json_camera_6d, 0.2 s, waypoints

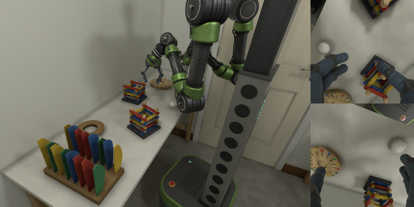R 175 -195 1180, -25 76 60, -6 60 -79, 126, tips 0 -76 145, 12 74 146, -12 75 146. L -20 -135 1018, -9 85 53, -99 -3 -12, 50, tips 0 34 146, 12 -33 147, -12 -33 147. Base. Camera 1381, 5 -87 -50
{"right": {"position": [0.175, -0.195, 1.180], "rotation": [0.967, 0.232, 0.108, -0.056, 0.604, -0.795], "gripper": 0.126, "thumb": [0.000, -0.076, 0.145], "index": [0.012, 0.074, 0.146], "middle": [-0.012, 0.075, 0.146]}, "left": {"position": [-0.020, -0.135, 1.018], "rotation": [0.083, 0.533, -0.842, -0.992, -0.034, -0.119], "gripper": 0.050, "thumb": [0.000, 0.034, 0.146], "index": [0.012, -0.033, 0.147], "middle": [-0.012, -0.033, 0.147]}, "base": [0.000, 0.000, 0.000]}

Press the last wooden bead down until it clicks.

{"right": {"position": [0.175, -0.196, 1.180], "rotation": [0.966, 0.238, 0.106, -0.063, 0.609, -0.791], "gripper": 0.125, "thumb": [0.000, -0.075, 0.145], "index": [0.012, 0.074, 0.146], "middle": [-0.012, 0.074, 0.146]}, "left": {"position": [-0.013, -0.127, 0.998], "rotation": [0.083, 0.527, -0.846, -0.993, -0.032, -0.118], "gripper": 0.050, "thumb": [0.000, 0.034, 0.146], "index": [0.012, -0.033, 0.147], "middle": [-0.012, -0.033, 0.147]}, "base": [0.000, 0.000, 0.000]}
